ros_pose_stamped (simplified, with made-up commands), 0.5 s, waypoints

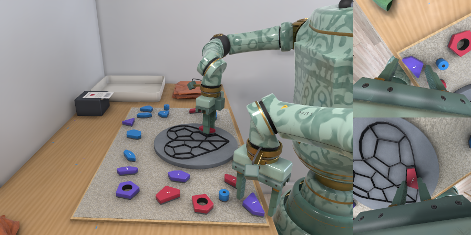R 437 -41 53, 0 0 -100, -52 -86 0, 27. L 351 291 35, 0 0 -100, 76 -65 -1, 67. Base. Camera 504 759 454, 5 -91 -41, -100 -5 -1
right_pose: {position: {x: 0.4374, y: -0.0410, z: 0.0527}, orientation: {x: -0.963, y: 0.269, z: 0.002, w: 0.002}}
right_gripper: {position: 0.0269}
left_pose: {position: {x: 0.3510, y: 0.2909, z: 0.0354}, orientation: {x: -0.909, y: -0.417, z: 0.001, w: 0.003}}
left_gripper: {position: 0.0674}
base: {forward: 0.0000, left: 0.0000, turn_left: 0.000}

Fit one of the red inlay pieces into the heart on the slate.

right_pose: {position: {x: 0.4374, y: -0.0410, z: 0.0467}, orientation: {x: -0.963, y: 0.268, z: 0.003, w: 0.002}}
right_gripper: {position: 0.0000}
left_pose: {position: {x: 0.3510, y: 0.2909, z: 0.0314}, orientation: {x: -0.908, y: -0.420, z: -0.001, w: 0.001}}
left_gripper: {position: 0.0668}
